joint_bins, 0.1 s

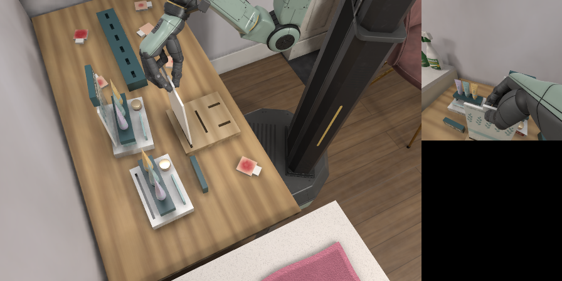R joints -17 0 137 32 -100 14, 405 262 254, -26 42 -87, 87 49 -2, 1, tips 19 45 148, 31 65 150, 8 65 150, -13 51 68. Torso joints 717. Base. Camera 249 795 934, 5 -48 -88, -100 -10 0

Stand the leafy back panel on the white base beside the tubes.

128 128 128 128 128 128 0 128 128 128 128 128 128 128 128 128 128 128 128 135 128 128 128
